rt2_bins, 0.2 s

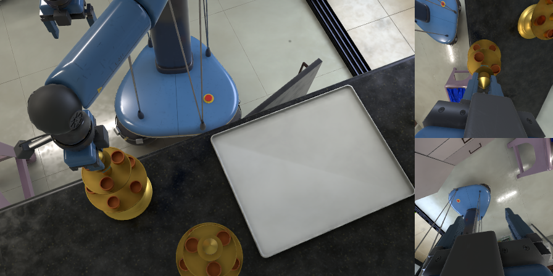R 240 -221 195, 0 0 -100, 0 -100 0, 94. L 638 -129 308, 0 0 -100, 99 10 0, 27. Base. Camera 910 75 1062, -37 3 -93, 8 100 0

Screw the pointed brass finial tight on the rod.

0 128 128 128 128 128 128 0 128 128 128 128 128 44 197 128 128 128
